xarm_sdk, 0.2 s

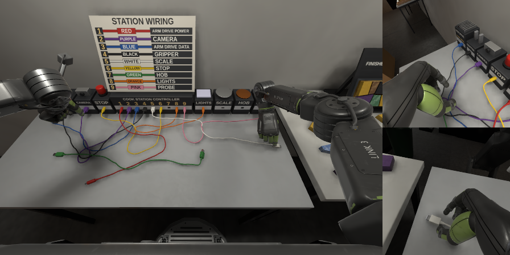R 471 -360 862, -10 -41 -91, -97 23 0, 16, tips 15 25 124, 15 68 125, 6 44 74, -10 40 66, -21 39 59. L 473 416 1024, 35 -4 -94, -7 -100 2, 16, tips 15 -25 124, 15 -68 125, 7 -43 74, -10 -41 66, -21 -39 60. Base. Head 0 51. Camera 99 1 1413, 62 0 -78, 0 -100 0
right.set_servo_cartesian([470.8, -360.2, 862.5, 179.9, -25.1, -103.4])
right.set_gripper_position(141)
right.move_thumb(15.2, 25.1, 123.9)
right.move_index(15.4, 68.4, 125.4)
right.move_middle(6.1, 43.6, 74.1)
right.move_ring(-9.7, 40.4, 66.0)
right.move_little(-21.0, 38.8, 59.4)
left.set_servo_cartesian([472.5, 415.7, 1024.0, 179.0, -20.7, -3.9])
left.set_gripper_position(138)
left.move_thumb(15.3, -25.0, 124.2)
left.move_index(15.3, -68.3, 125.5)
left.move_middle(6.7, -43.0, 73.8)
left.move_ring(-9.7, -40.6, 65.5)
left.move_little(-21.0, -39.2, 59.8)
base.move(0.0, 0.0, 0.0)
head.move(0.1, 51.4)

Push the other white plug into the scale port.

right.set_servo_cartesian([467.1, -365.5, 857.6, 179.9, -25.1, -103.4])
right.set_gripper_position(144)
right.move_thumb(14.5, 25.6, 123.8)
right.move_index(14.7, 68.0, 125.2)
right.move_middle(6.1, 43.2, 73.7)
right.move_ring(-9.8, 40.6, 66.0)
right.move_little(-20.7, 38.8, 59.4)
left.set_servo_cartesian([472.5, 415.8, 1024.0, 178.9, -20.7, -3.9])
left.set_gripper_position(134)
left.move_thumb(15.4, -25.1, 124.3)
left.move_index(14.8, -68.6, 125.5)
left.move_middle(6.6, -43.1, 74.0)
left.move_ring(-9.7, -40.6, 65.4)
left.move_little(-20.8, -39.2, 59.8)
base.move(0.0, 0.2, 0.0)
